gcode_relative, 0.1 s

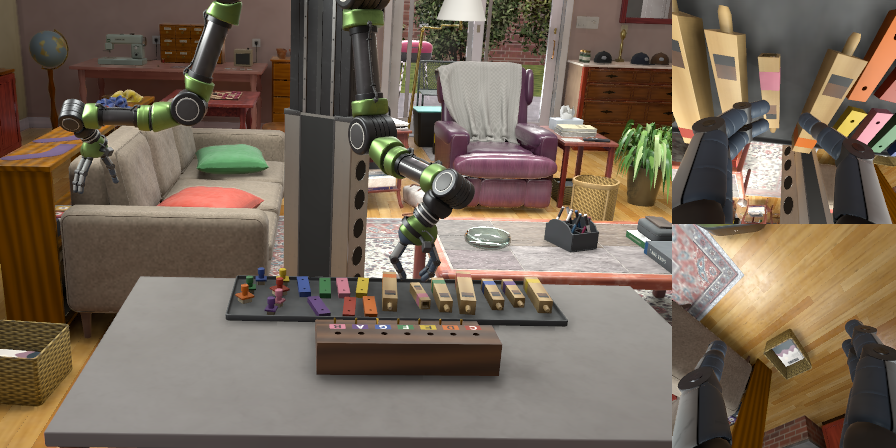R 274 -598 115, 0 0 -100, 100 0 0, 126, tips 0 -75 146, 12 74 147, -12 74 147. L 283 507 75, -13 -10 -99, 60 -80 0, 32, tips 0 25 146, 12 -24 147, -12 -24 147. Base. Camera 1790 1198 722, -81 -49 -31, -53 85 3

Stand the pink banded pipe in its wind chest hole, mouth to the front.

T1 G91 G1 X0.4 Y0.0 Z-0.1
T2 G91 G1 X0.3 Y0.0 Z-0.3 A0.0 B0.0 C0.0 S33.1
